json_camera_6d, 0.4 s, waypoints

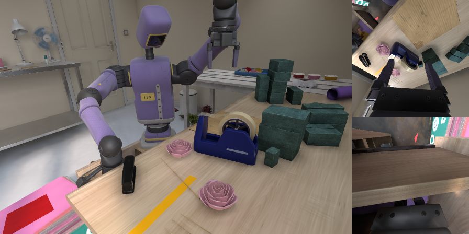R -208 244 668, -8 88 46, -80 -33 50, 12. L 146 -167 617, 5 92 38, 100 -6 3, 68. Camera 498, -5 -92 -38
{"right": {"position": [-0.208, 0.244, 0.668], "rotation": [-0.596, 0.332, -0.731, -0.800, -0.331, 0.501], "gripper": 0.012}, "left": {"position": [0.146, -0.167, 0.617], "rotation": [-0.051, -0.377, 0.925, 0.998, -0.063, 0.030], "gripper": 0.068}}

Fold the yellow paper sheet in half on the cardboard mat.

{"right": {"position": [-0.209, 0.242, 0.668], "rotation": [-0.596, 0.332, -0.731, -0.799, -0.333, 0.500], "gripper": 0.000}, "left": {"position": [0.146, -0.167, 0.617], "rotation": [-0.051, -0.376, 0.925, 0.998, -0.064, 0.029], "gripper": 0.068}}
